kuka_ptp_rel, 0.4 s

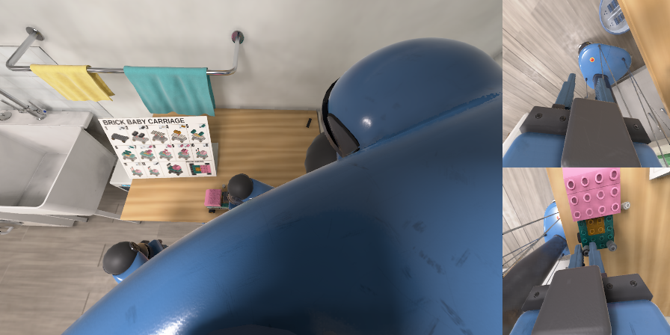R joints -35 -27 138 2 -101 -14, 248 -84 103, 11 13 -99, 77 -64 0, 14. L joints 6 -26 135 0 -109 -6, 265 234 91, 0 0 -100, 0 -100 0, 40. Torso joints 831. Base. Head -38 66. Camera 77 -37 825, 32 -25 -91, -62 -78 0

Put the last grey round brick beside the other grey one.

R: PTP_REL {A1 -0.40, A2 -0.03, A3 0.47, A4 -0.14, A5 -0.41, A6 0.88}
R: GRIP(0.0)
